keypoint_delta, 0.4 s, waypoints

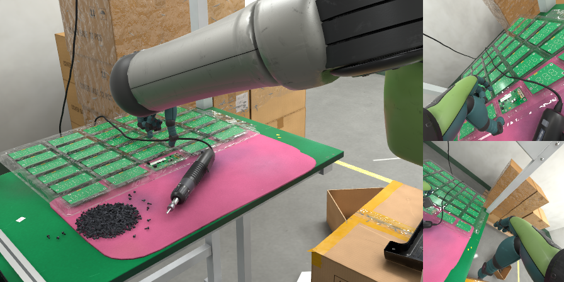R 168 231 1138, 0 100 0, -58 0 81, 96, tips 15 -12 123, 21 106 124, 4 106 125, -13 107 122, -28 104 102. L -144 454 1034, -7 99 -8, 69 -1 -73, 45, tips 15 -7 120, 14 -90 122, 6 -43 74, -10 -40 66, -21 -39 59. Camera 531, -2 41 91, 100 5 0

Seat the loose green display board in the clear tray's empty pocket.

R500500500 L521453477506499494497500504t502506505i501498503m500500500r500500500l500500500
